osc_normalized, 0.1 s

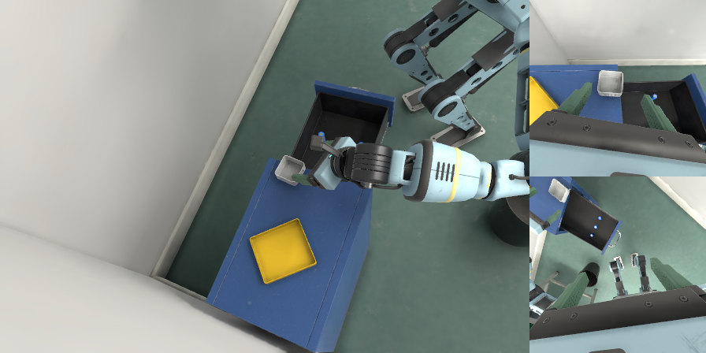R 431 29 1009, 0 0 -100, 0 -100 0, 110. L 637 271 708, 44 -60 -67, -85 -53 -9, 88. Camera 710 678 1562, 4 -44 -90, -91 36 -22

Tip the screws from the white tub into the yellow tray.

[0.000, 0.000, 0.000, 0.000, 0.000, 0.000, -1.00, 0.043, -0.022, -0.018, 0.021, 0.056, 0.055, -0.60]
